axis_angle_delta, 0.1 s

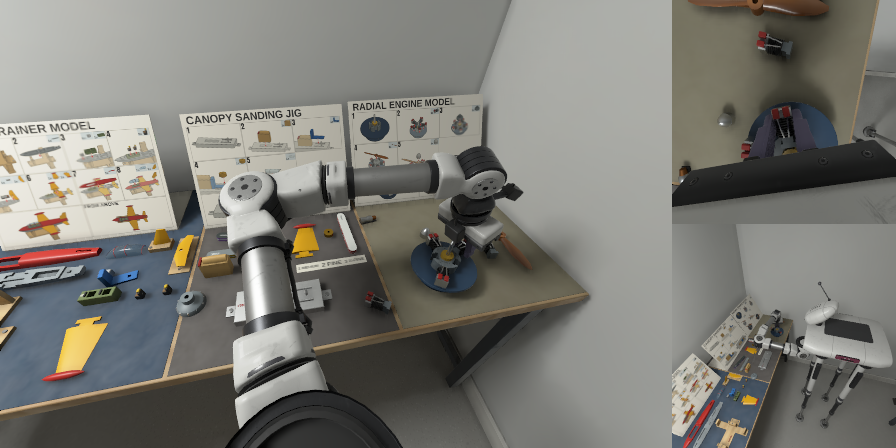R 569 -374 70, 9 -30 -95, -95 -31 1, 24. Base. Head -11 43. Camera 251 -16 497, 72 -15 -68, -20 -98 0

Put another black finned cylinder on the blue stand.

position: 0.0 0.0 -0.5; gripper: 0.0
base: 0.0 0.0 0.0
